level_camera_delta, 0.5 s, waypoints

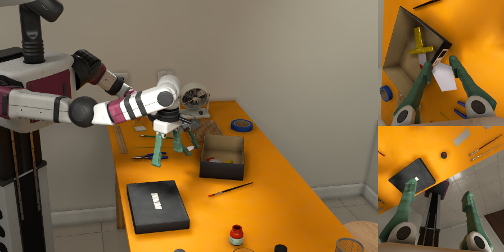R -42 659 1278, 0 100 0, -53 0 -85, 100. L 41 892 1794, 52 85 -9, -65 32 -69, 36. Camera 1761, 1 40 92, 100 -3 0

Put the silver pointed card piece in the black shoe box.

R500500500 L589459519459447485495
